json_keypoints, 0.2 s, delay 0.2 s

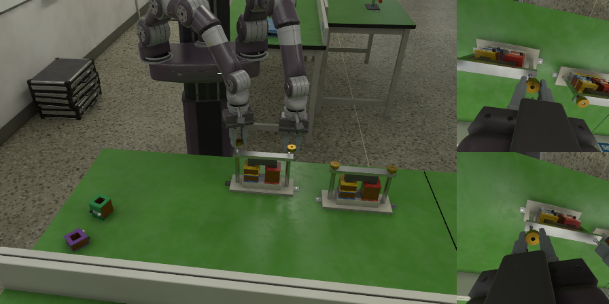R 433 114 193, 0 1 -100, -23 97 1, 27. L 468 293 187, 0 0 -100, 20 98 0, 27. Base. Camera 1566 52 948, -82 2 -58, 4 100 -2
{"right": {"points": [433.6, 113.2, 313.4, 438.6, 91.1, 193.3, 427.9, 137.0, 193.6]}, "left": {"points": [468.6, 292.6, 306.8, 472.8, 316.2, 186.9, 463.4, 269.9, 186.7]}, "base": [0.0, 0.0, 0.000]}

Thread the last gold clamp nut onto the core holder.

{"right": {"points": [434.0, 112.9, 308.6, 438.1, 95.8, 188.4, 429.6, 132.1, 188.7]}, "left": {"points": [468.4, 292.5, 307.1, 471.8, 312.1, 187.1, 464.0, 274.1, 187.0]}}
